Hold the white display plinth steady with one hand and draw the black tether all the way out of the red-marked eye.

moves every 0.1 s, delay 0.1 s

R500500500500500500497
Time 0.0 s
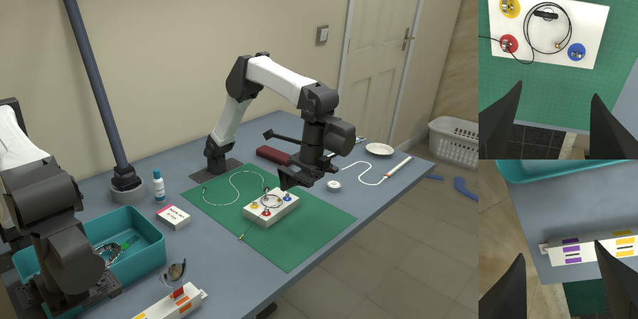C528 R424631354499600502575499566075 L534633452499600500574501567075

R502498502500499499500 L500500500500499500500
R504494506499498498490 L499500500500496500493
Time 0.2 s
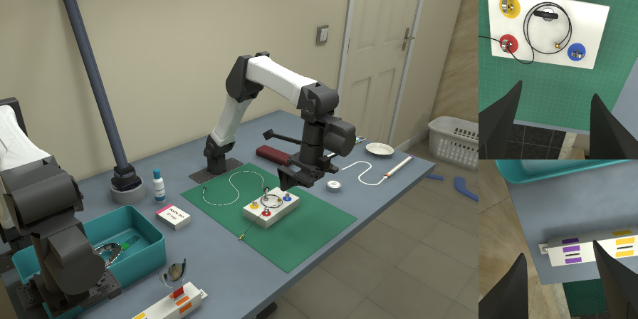C528 R425631354499600502575499566072 L534633452499600500574501567075

R511485514498496497500 L498499499501492501500
R520474526497494494492 L497500499502488501495
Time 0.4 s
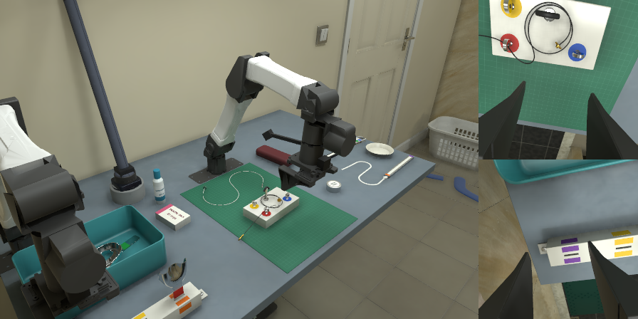C528 R425630355500600502574499567062 L534633452499600500572501569068

R528468535496492491500 L497500498502484502500
R534468539495490488495 L498500497502481502494
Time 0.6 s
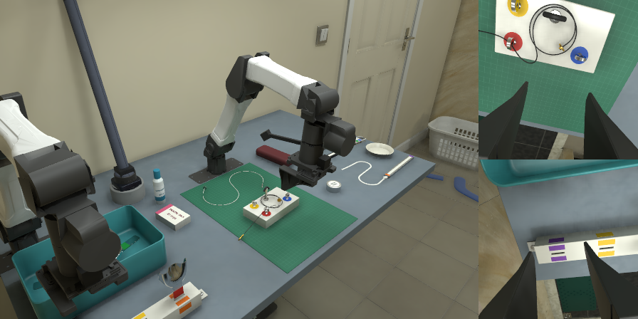C528 R430626360503600501571497571054 L533632451498600501566501575063

R536475543495489487500 L498501497502479502500
R537483545495489487497 L497501496502478502494
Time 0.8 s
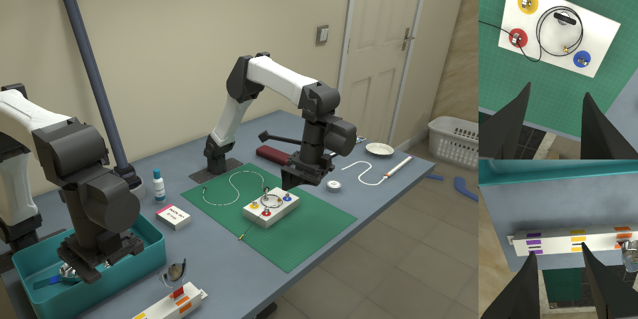C528 R436622368510600498565495576049 L533632451497600501556500583057

R537491547495488487500 L497502496502479503500
R537497548496488488497 L497502497503479503494
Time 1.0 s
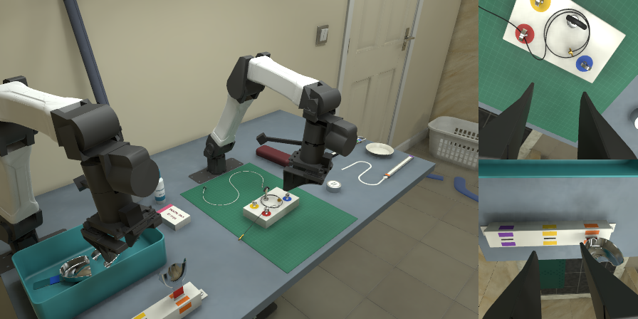C528 R444619377518598496558493581046 L532632450496600502544500590051

R538500550496488488500 L497501497503479503500
R538501549496489488497 L496500496502479503494
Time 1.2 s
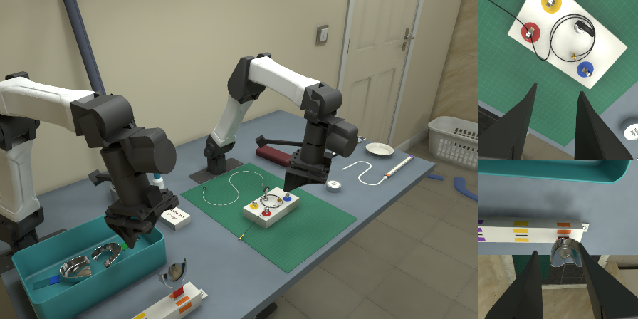C528 R452620386526596495550491586043 L531632450495600503531499595045

R537500548495489487500 L496501496502479503500
R535500547495489487497 L496502497502479503495
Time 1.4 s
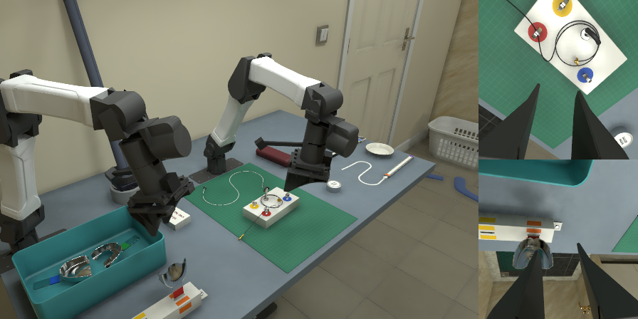C528 R460621395533594495542490590040 L530632449493600503518498598039

R533501546495489488500 L495503498502479504500
R533502545495489488497 L493503500503479504495
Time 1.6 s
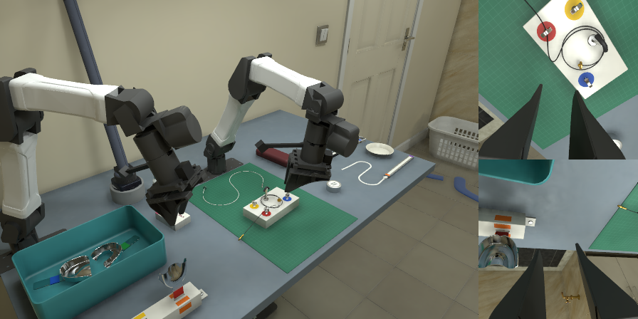C528 R467622405541591495534490594037 L530632448492600503505498600034

R535504544495489488500 L493502500503479504500
R537509545495488489500 L493501499503479503496
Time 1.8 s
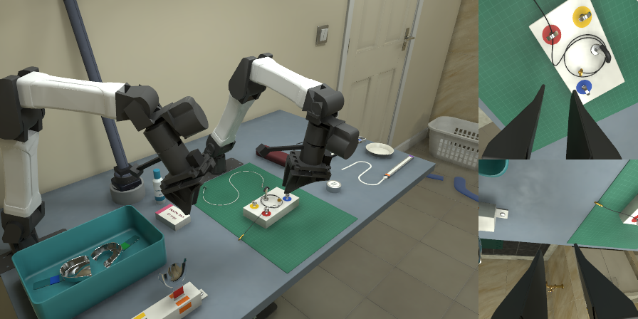C528 R473621413549587496525490596034 L529633447489599504491495600029

R537516546496489491500 L493499499502479503500
R537519546495489492500 L492499499502479503500
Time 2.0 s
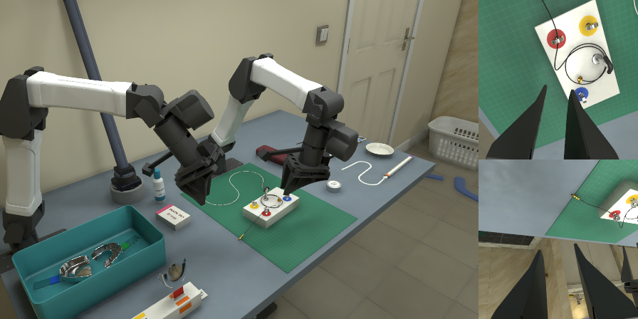C528 R480622422557582498517491598034 L528634447487599504478493597025

R537519544495489491500 L493500498502481502500
R539519543496490490497 L494502498502482502500
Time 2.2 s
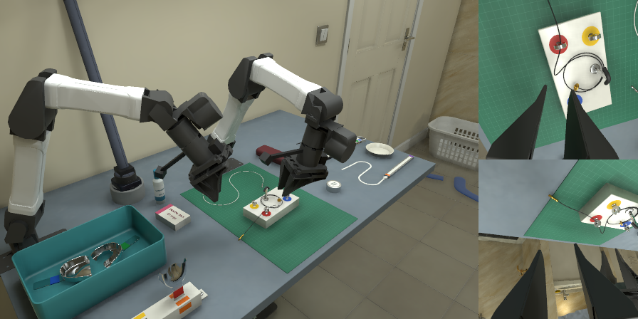C528 R487626431560580499509494599034 L527635446484599505465490593025

R537520541496490490497 L496502498502485502500
R534520539496491491500 L497502497501489501500
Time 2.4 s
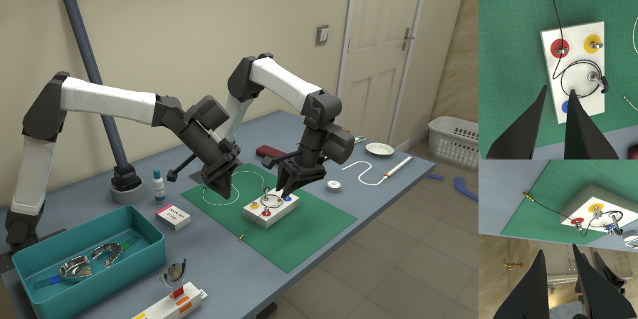C528 R494630439565576502503495600031 L526636446482598506455487588025

R528518533496492492500 L499500498
R521513525
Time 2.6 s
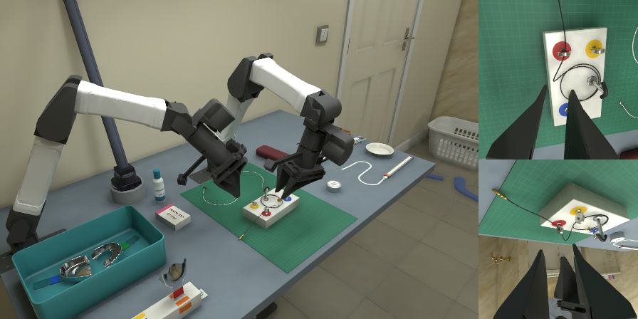C528 R499633446569572504497498600031 L525637445481598506450486586025

R513508516498497497500 L499498500499498500500
R508504508
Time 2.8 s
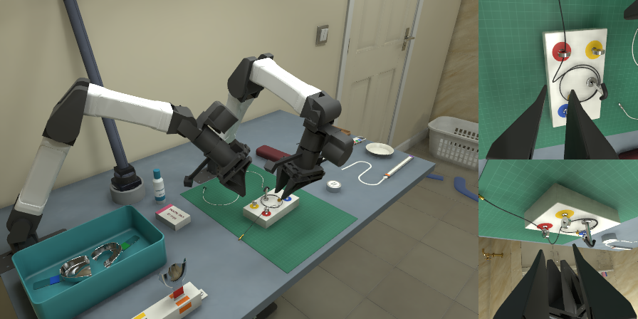C528 R502635450571570505494499600031 L525637446481598506450485585025

hold
R504503502 L499497499498499500500
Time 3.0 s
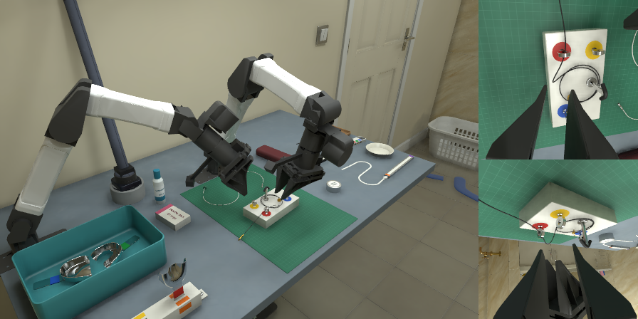C528 R503635451571570506493499600031 L525637446481598506449485585025

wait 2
R506505502
R510508503500499499500
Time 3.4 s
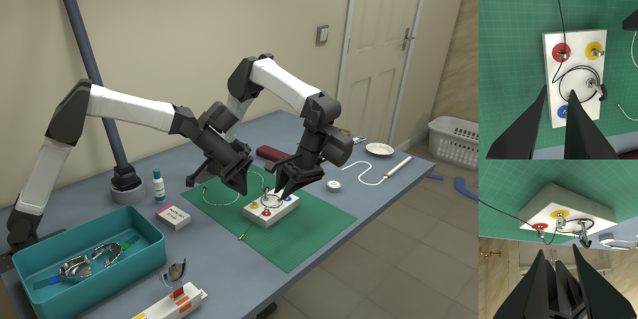C528 R503636451571570506493499600031 L525637446481598506449485585025

R516512504501498499500 L499499499498499499500
R521516507502497499500 L498502498497499498500
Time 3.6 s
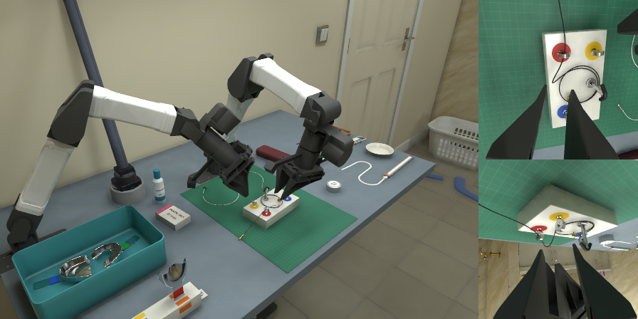C528 R504637451571570506493499600031 L525637446481598506449485585025

R521519505 L498505499496498498500
R517520502501499499500 L498507499495498497500
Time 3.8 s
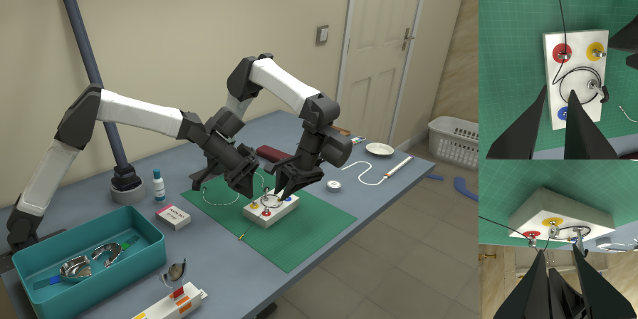C528 R508640453571570508491497600031 L525638446481598505449486585025

R510520499501499500500 L497507498495499497500
R505520499 L498507499
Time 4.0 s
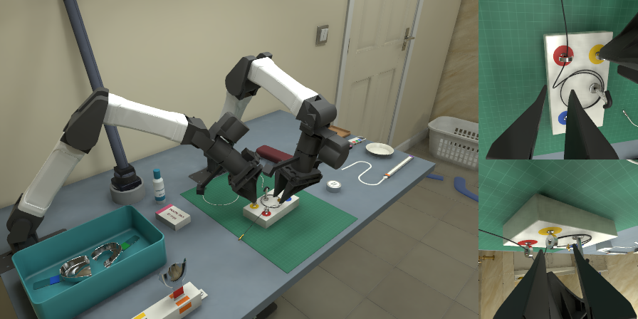C528 R510644453571570509491497600031 L524641446483599503448489585025

R499523498499499503500 L498507500497499499500
R490529496498499507500 L498507500497499499500
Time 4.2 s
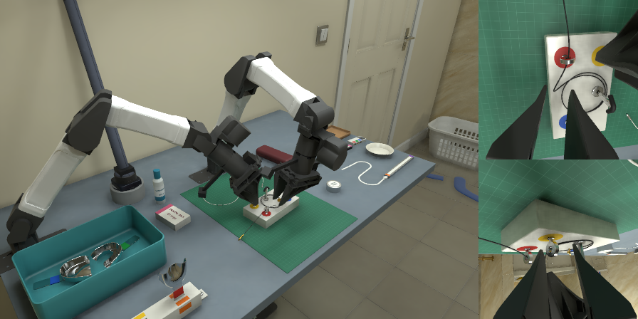C528 R511646453572569509490496599031 L524643446484599501448490585025

R487532495498499509500 L498507499
R485531495497499509500 L499505498
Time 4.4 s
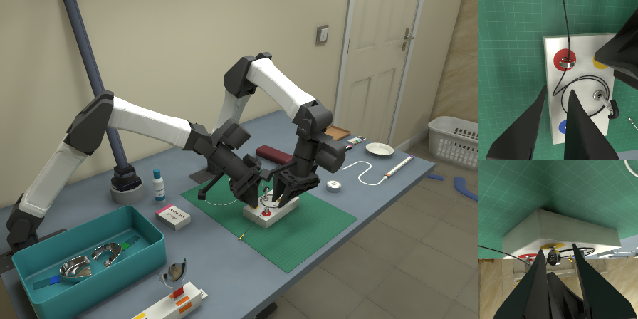C528 R510648453570570509490497599031 L524645446484599501448491585025

R484532495497499510500 L499502498
L500500499
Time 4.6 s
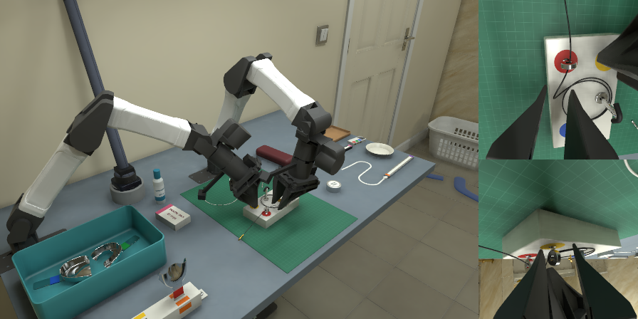C528 R510648453570571509490497599031 L524646446484599500448492585025

hold
R484532494497500510469 L498498498499499500489
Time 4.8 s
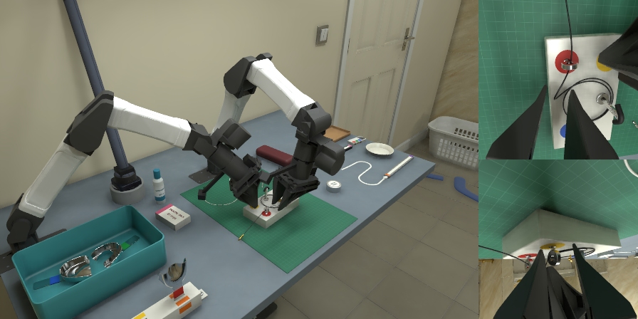C528 R510648453570571509490497599031 L524646446484599500448492585025

hold
L500498499
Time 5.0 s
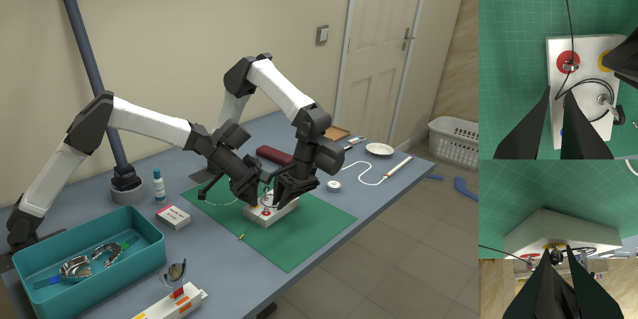C528 R510648452571570508492497600013 L524646446484599500448491585014

hold
R484532498 L498498498498500500486
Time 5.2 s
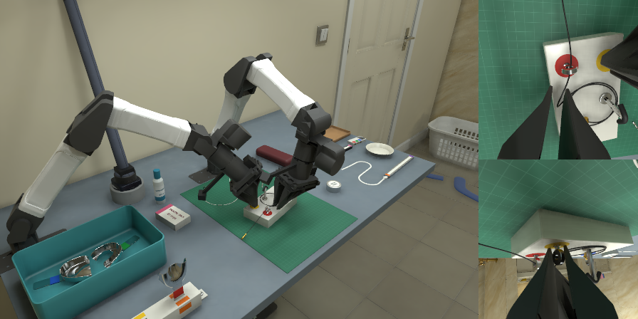C528 R510648452571571508492497600013 L524646446484599500448491585014

hold
hold
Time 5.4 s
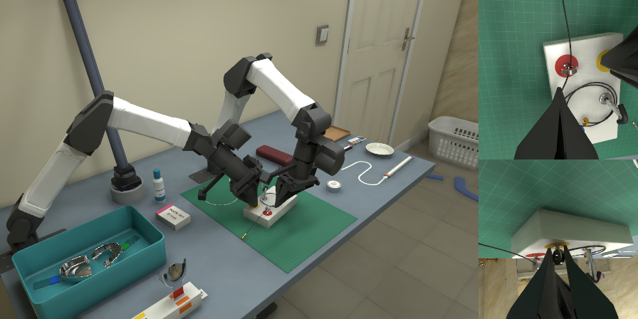C528 R510648452570571508492497600013 L524646446484599500448492585000

L499498499
hold
hold
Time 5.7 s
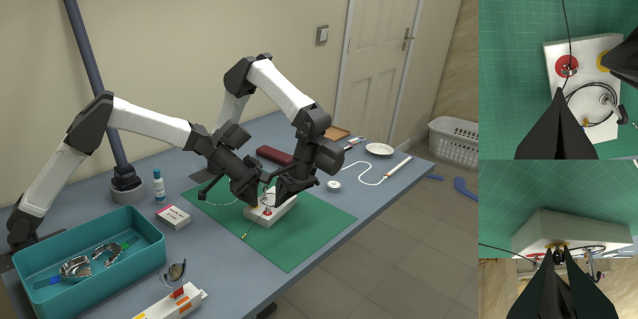C528 R510648452570571508492497600013 L524646446484599500448492585000

L503498503
L508498508
L515498513
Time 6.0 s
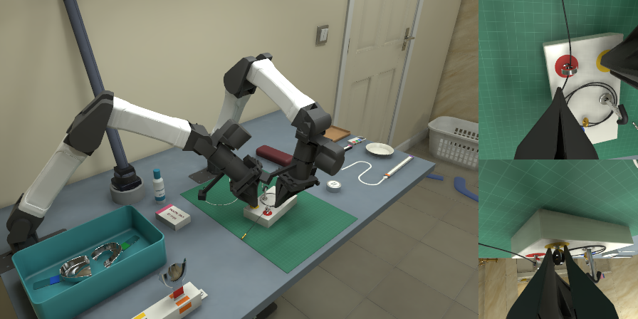C528 R510648452570571508492497600013 L524646446484599500448492585000

L521498518
L525497519
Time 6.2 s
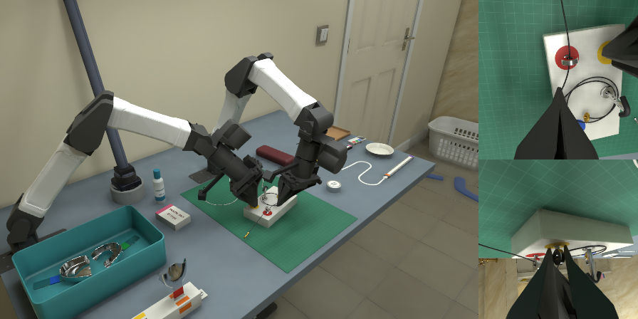C528 R510648452571571508492497600013 L527647449484599500448492585000

L528496517
L529496514
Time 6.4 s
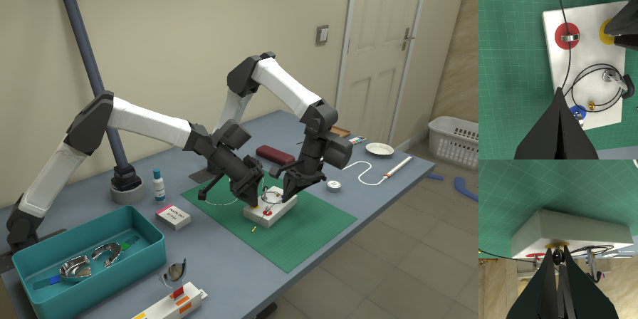C528 R510648452571571508492497600013 L531646453484599499447492585000

L528498514
L527498515501500500500
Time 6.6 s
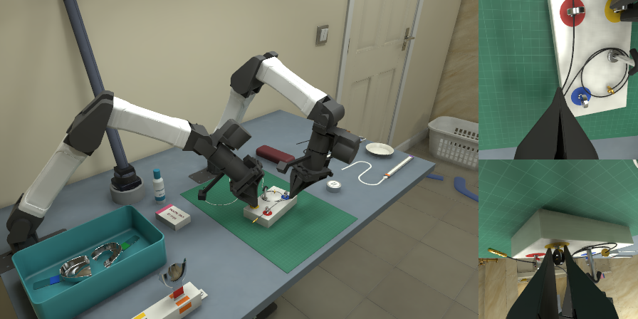C528 R510648452571571508492497600013 L536645455485599498447493585000

L528497515
L528496515
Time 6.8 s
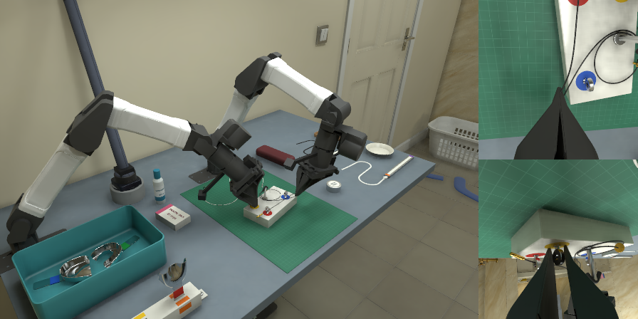C528 R510648452571571508492497600013 L541644458484599498447493585000

L528496516
L528497517
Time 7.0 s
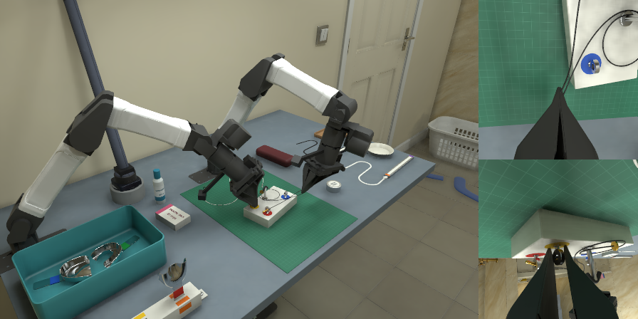C528 R510648452571571508492497600013 L546643460484599498447493585000

L527498517
L523499515
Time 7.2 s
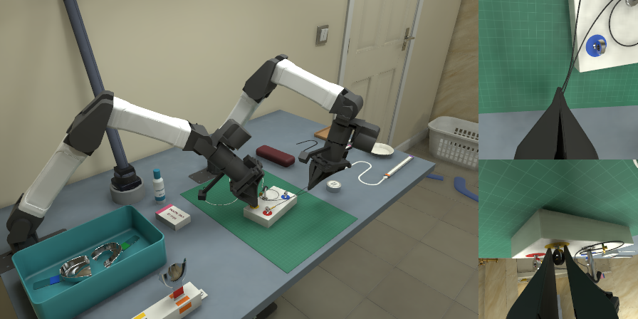C528 R510648452571571508492497600013 L551642463485599498447493585000

L517500512501500500500
L509503506501498500500
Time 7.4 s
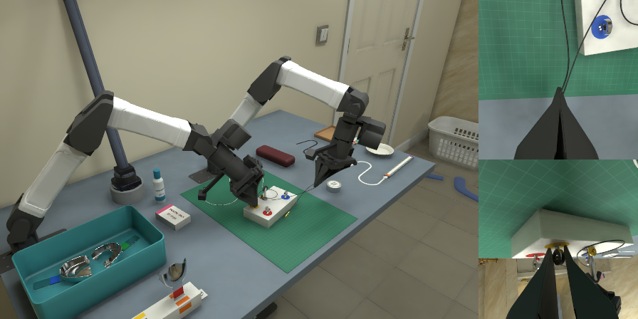C528 R510648452571571508492497600013 L555642466485599498447494585000

L501506501501495500500
L494511495501490500500
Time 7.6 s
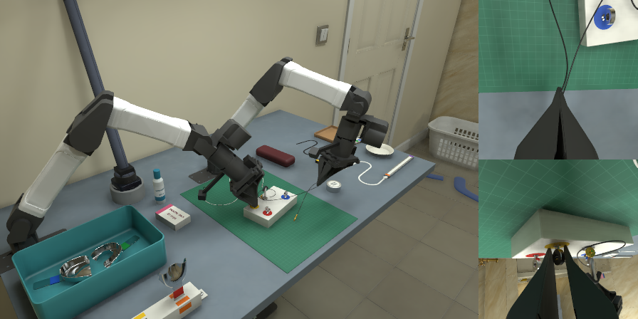C528 R510648452571571508492497600013 L557641466485599498447494584000

L487515490501485500500
L483514483500482499500
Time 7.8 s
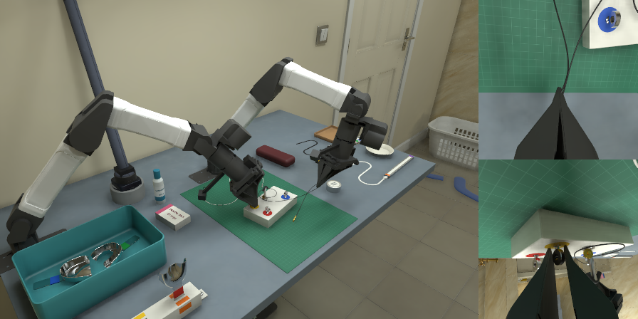C528 R510648452571571508492497600013 L556644466484599498442493581000

L483510478499481498500
L483510478498482498500
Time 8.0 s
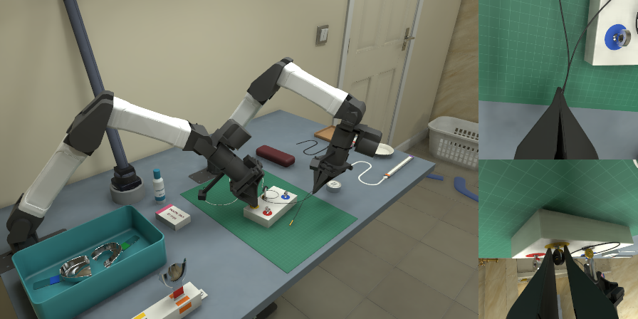C528 R510648452571571508492497600013 L553648464483599498432490573000

L484510481498483498500
L487508487499487499500
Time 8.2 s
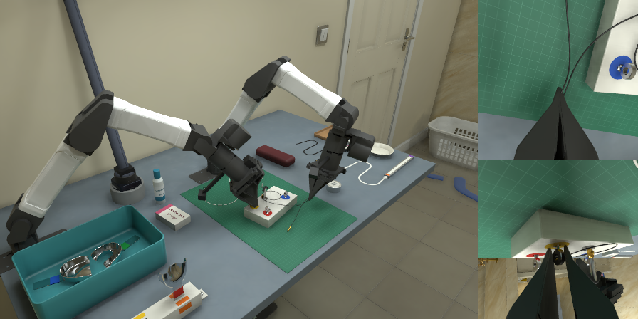C528 R510648452571571508492497600013 L549651459485599495424491564000

L491504491499492499500
L496500494499496499500
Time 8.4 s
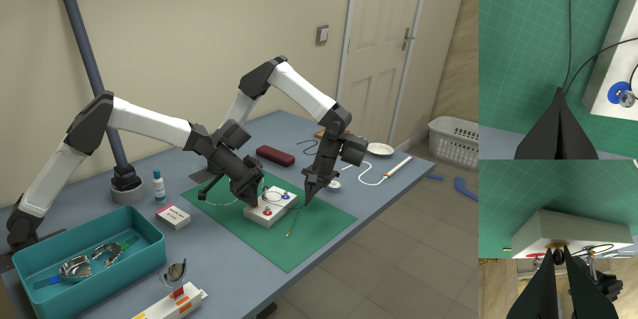C528 R510648452571571508492497600013 L546653457485599494418491556000

hold
hold
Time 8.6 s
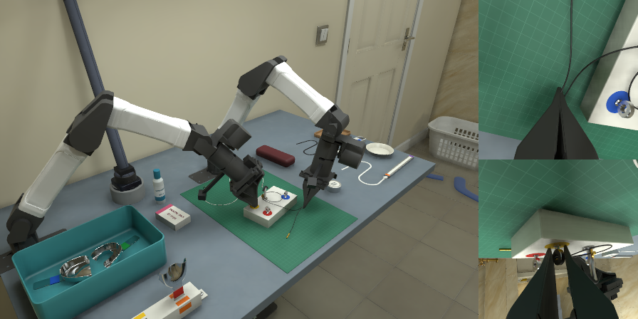C528 R510648452571571508492497600013 L546654456485599494416491554000

hold
R484532498498497510519 L499496496498500498530
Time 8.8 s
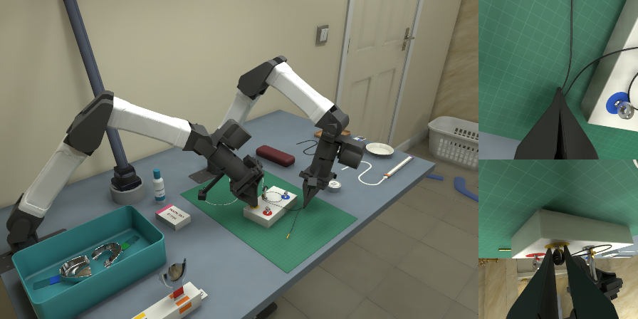C528 R510648452571571508492497600013 L546654456485599494416491553000

hold
L499496497
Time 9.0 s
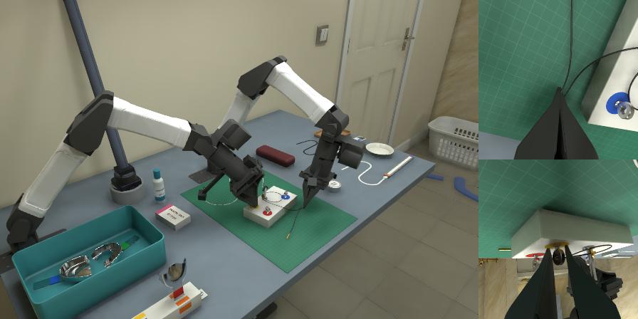C528 R510648451571570507492498600026 L546654456486599494416491553008

hold
L499495497
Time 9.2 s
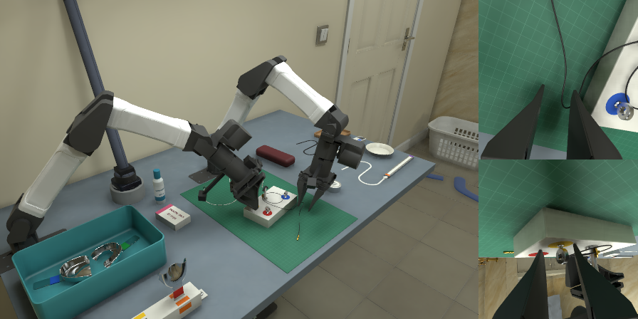C528 R510648451571570508492497600032 L546654456486599494416491553030

R486528501498498509500 L499491497
R489522502499498507500 L499485497499499499504
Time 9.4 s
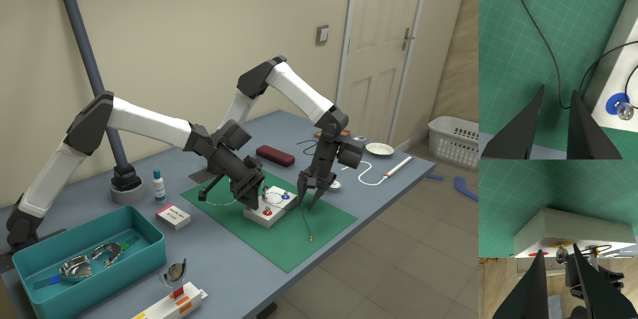C528 R510648451571571508492497600032 L545654456486599494416491553030

R495511503500498503500 L499476497
R500497504501498500500 L500466496498500498521
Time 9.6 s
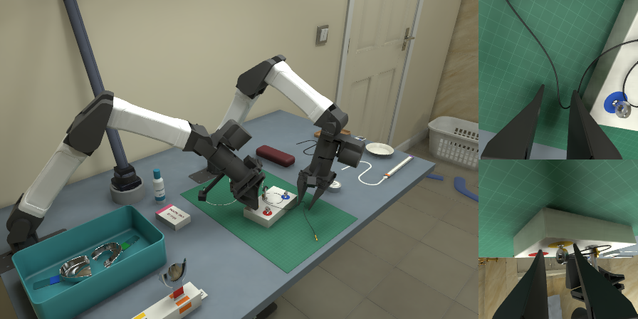C528 R510648451571570508492497600032 L545653456486599494416491553033

R496481504501498499500 L501456495497500497500
R490464504501498499518 L500450496497500497516
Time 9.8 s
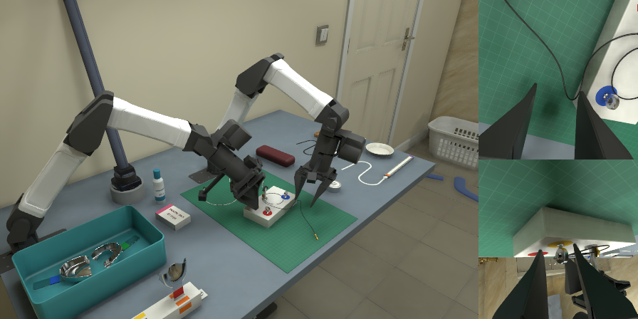C528 R511647451571570508492497600032 L545648456485599494416490553054

R485447501501498498500 L500450496497500497500
R484436500501498496521 L500454497497500497505
